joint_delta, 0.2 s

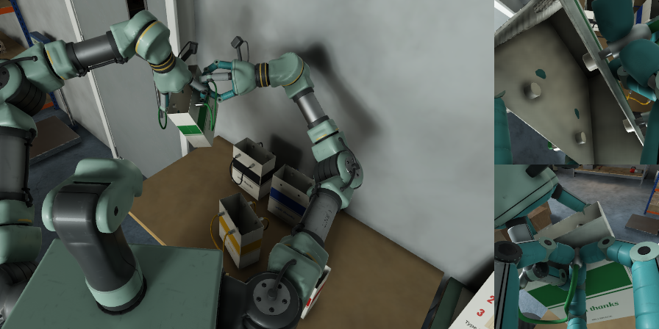R joints 89 31 -53 74 -72 77 -118, 586 -28 1388, 6 97 -23, 81 -18 -56, 7, tips 0 -11 131, 10 6 132, -9 7 132. L joints 123 18 -91 82 -107 97 -58, 573 10 1336, 42 -21 -88, -13 -98 17, 70, tips 0 45 146, 30 -28 145, -34 -26 145. Torso joints 453. Base. Camera -170 -163 1801, 73 0 -68, 5 -100 6

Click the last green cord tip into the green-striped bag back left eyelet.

R500503500497504512490499t500517488i478486479m522486479 L507487497496498506508485t500492499i493515497m509512499 B500500500
